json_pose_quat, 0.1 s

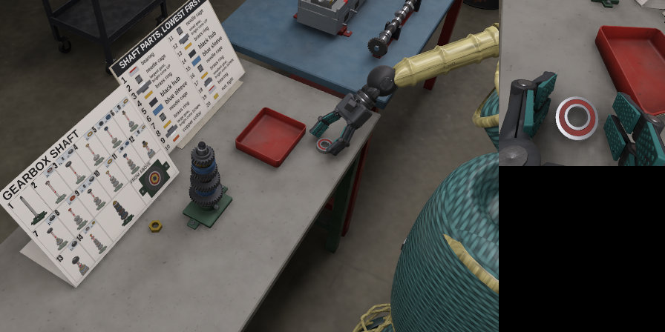R 570 -223 33, 26 73 -64, 94 -33 0, 70. Base. Camera 48 746 1223, 41 -49 -77, -77 -64 0
{"arm": {"position": [0.570, -0.223, 0.033], "rotation": [0.245, -0.737, -0.525, -0.349], "gripper": 0.070}, "base": [0.000, 0.000, 0.000]}

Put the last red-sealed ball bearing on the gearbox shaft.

{"arm": {"position": [0.570, -0.223, 0.034], "rotation": [0.245, -0.738, -0.525, -0.347]}}
